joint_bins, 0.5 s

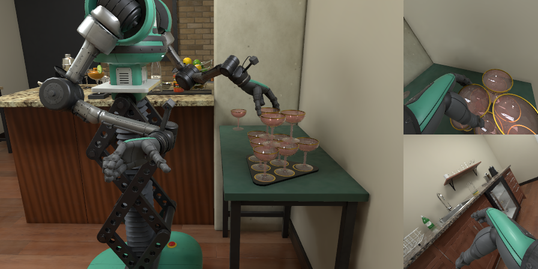R joints -41 9 13 116 112 99 0, 119 -543 215, 31 -93 -20, -92 -34 17, 96, tips 15 -12 123, 21 106 124, 4 106 125, -13 107 122, -28 104 102. L joints 31 17 -56 105 -7 -88 105, 490 2 221, 30 -34 -89, -76 -65 -1, 83, tips 15 3 125, 24 -96 126, 6 -96 126, -10 -43 56, -22 -42 51. Torso joints 377. Base. Camera 271 -1140 465, -3 96 -28, 100 3 -1

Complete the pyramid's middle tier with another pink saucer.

128 128 128 128 128 128 128 255 128 128 128 128 128 128 128 128 128 128 128 128 128 128 128 128 128 128 129 128 127 128 255 128 145 125 129 116 127 128 117 128 128 130 131 128 129 129 128 128 128 128
